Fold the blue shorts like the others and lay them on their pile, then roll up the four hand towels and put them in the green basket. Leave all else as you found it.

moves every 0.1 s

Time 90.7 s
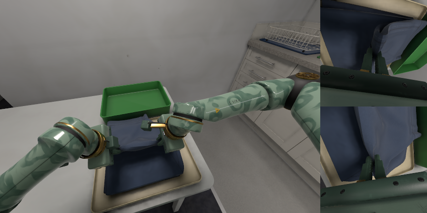C542 R502605313468591527477465591008e590546310 L466605304515591539477464591009e402589250 E485542

R501503495499500500500 L502503495499500500500
R501503495 L501503495
R501503494 L501503495499500500500
R502503494499500500500 L501503495
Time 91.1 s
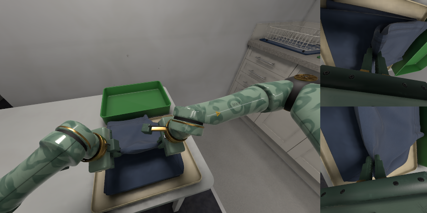C542 R503607311468591526477465591008e590548310 L467607302515591538477465591009e402590250 E485542

R502503495 L502503495499500500500
R502503495499500499500 L501503494499500499500
R501503495 L501503494499500499500
R501503495499500500500 L501503495
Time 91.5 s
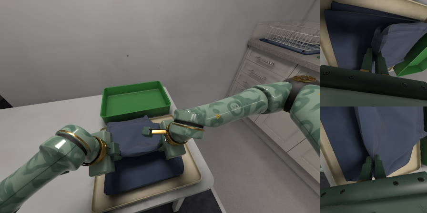C542 R503609309469592525476467591008e590548310 L467608300516591538476467591009e402591248 E485542

R502503495499500500500 L501503495499500500500
R502503495 L502503495
R501503494499500500500 L501504495499500500500
R501503494 L501504495498500500500
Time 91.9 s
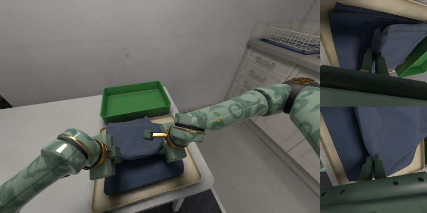C542 R504610307469592524477468592008e591550310 L468610298516592536476468592009e402592247 E485542

R501503495 L501503494
R502503495499500499500 L502503494
R502503495 L502503495
R501503495499500500500 L501503495499500499500
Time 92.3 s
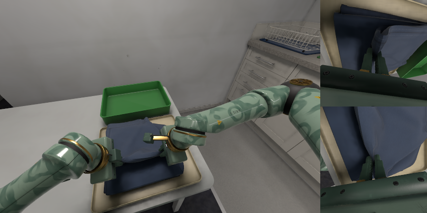C542 R504612305469592523476469592008e590550310 L468612296516592535476469592009e402592246 E485542

R501503495499500500500 L501503495e502505496
R502503495 L501503495499500500500
R502503494499500500500 L502503495499500500500
R501503494 L502503495
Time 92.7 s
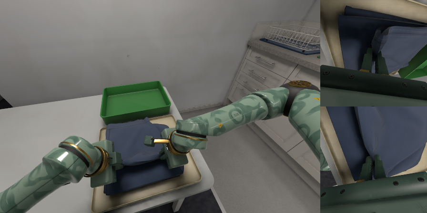C542 R505613303469593522477470593008e591552309 L469613294516592534476470592009e402594245 E485542

R501503495499500499500 L501503495499500500500
R501503495 L501503494
R501503495499500500500 L501504494498500499500
R502503494 L502504494
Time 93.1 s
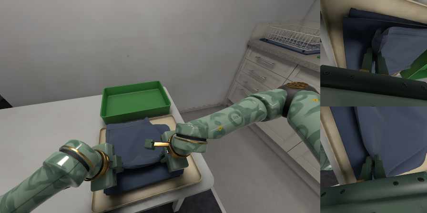C542 R505615301470593521476471593008e590553309 L469615292517593533476472593009e402595243 E485542

R502504495499500500500 L502503495
R501504495 L501503495499500500500
R501503495499500500500 L501503495
R502503495 L501504495
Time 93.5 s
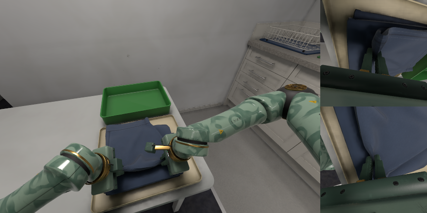C542 R506616300470593520476472593008e591554309 L470616290517593532476472593009e402596242 E485542

R502503495499500499500 L501504495499500500500
R501504494 L501504494
R501504494 L501504494498500499500
R502504494499500500500 L502504494
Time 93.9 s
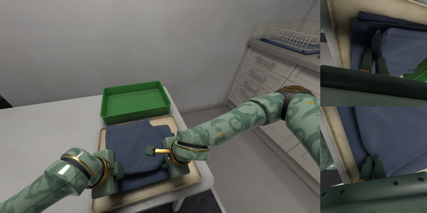C542 R506618298470594520476473593008e590555309 L470618288518593531476473593009e402596241 E485542

R502503495498500500500 L502504495
hold
R500499501500500500500 L500499501
hold
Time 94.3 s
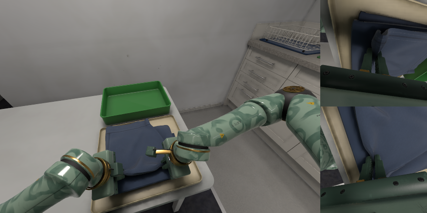C542 R506618298470593519476473593008e590555309 L470618288518593531476473593009e402597240 E485542

hold
hold
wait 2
R501499498 L500499498
R501497497 L501497497
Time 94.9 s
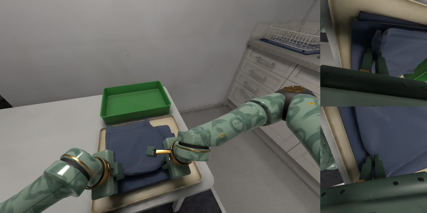C542 R506618297470593519476473593008e591555309 L470618288518593531476474593009e402596241 E485542

R501497495 L502497495
R502497493 L502497493
R502498492 L502499492
R502499491 L502500492
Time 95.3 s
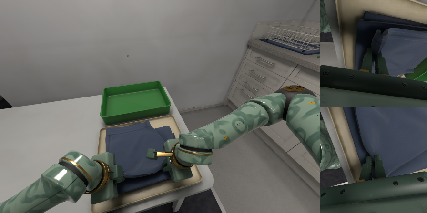C542 R507617294470594519476473593008e590555309 L471617285518594531476474593009e401596241 E485542

R502501492 L502501493
R502501494 L501501494
hold
L501500498
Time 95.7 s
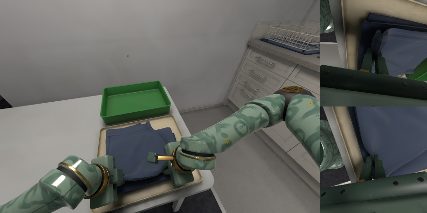C542 R508617293470594519476473593008e590556309 L471617284518593531476474593009e401596240 E485542

hold
hold
R500500499500500500512 L500500499500500500511
hold
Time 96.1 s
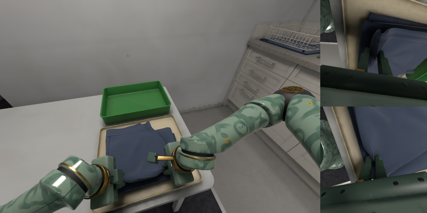C542 R508617293470594519476473593020e590556309 L471617283518593531476474593020e401596240 E485542

hold
R500499500 L500499500
R500499500499500500536 L500499500500500500536
R500498500 L500498500
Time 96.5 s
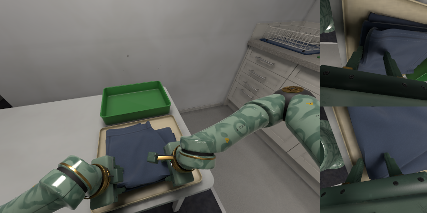C542 R508617293470594518476474594056e590556309 L471617283518594531476474593056e401596241 E485542

R501497500498500499511 L500497499498500500511
R502494498493500497500 L499494497493500500500
R504491496488501495505 L499491494487500499505
R505487495486501494500 L498487493485500498500
